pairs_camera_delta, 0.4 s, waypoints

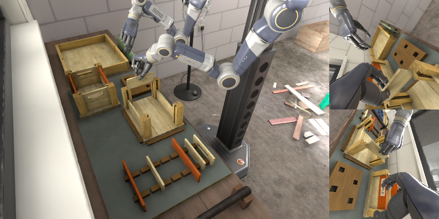R -195 -333 1126, -40 68 62, 3 68 -73, 61, tips 15 9 124, 24 84 126, 6 84 125, -10 40 66, -22 39 60. L -120 -158 1004, -40 78 48, 47 62 -62, 3, tips 15 -36 124, 24 -54 125, 6 -54 126, -10 -43 56, -22 -42 51. Base. Camera 1550, -1 -73 -68

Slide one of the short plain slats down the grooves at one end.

R: position x=+0 y=+0 z=+0 rotation rx=+0.1 ry=+0.0 rz=+0.0 grip=-1 thumb thumb_x=+0 thumb_y=+0 thumb_z=+0 index index_x=+0 index_y=+0 index_z=+0 middle middle_x=+0 middle_y=-1 middle_z=+0 ring ring_x=+0 ring_y=-1 ring_z=+0 little little_x=+0 little_y=+0 little_z=+0 | L: position x=+1 y=+43 z=+37 rotation rx=+0.4 ry=+1.0 rz=-0.4 grip=-3 thumb thumb_x=+1 thumb_y=-13 thumb_z=-5 index index_x=-2 index_y=+7 index_z=-2 middle middle_x=+0 middle_y=+7 middle_z=-3 ring ring_x=+0 ring_y=+0 ring_z=+0 little little_x=+0 little_y=+0 little_z=+0
